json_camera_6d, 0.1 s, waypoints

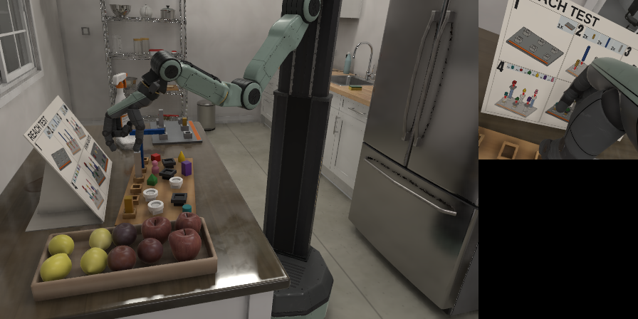R -336 -40 1019, -2 97 23, -100 -3 0, 29, tips 20 22 148, 19 89 150, 8 52 89, -13 49 80. Base. Camera 1462, 4 -92 -39
{"arm": {"position": [-0.336, -0.040, 1.019], "rotation": [-0.007, 0.226, -0.974, -1.000, -0.025, 0.001], "gripper": 0.029, "thumb": [0.020, 0.022, 0.148], "index": [0.019, 0.089, 0.150], "middle": [0.008, 0.052, 0.089], "ring": [-0.013, 0.049, 0.080]}, "base": [0.000, 0.000, 0.000]}

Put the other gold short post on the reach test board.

{"arm": {"position": [-0.313, 0.033, 0.954], "rotation": [0.128, 0.199, -0.972, -0.992, 0.008, -0.129], "gripper": 0.030, "thumb": [0.020, 0.022, 0.149], "index": [0.020, 0.089, 0.150], "middle": [0.008, 0.052, 0.089], "ring": [-0.013, 0.049, 0.079]}, "base": [0.000, 0.000, 0.000]}
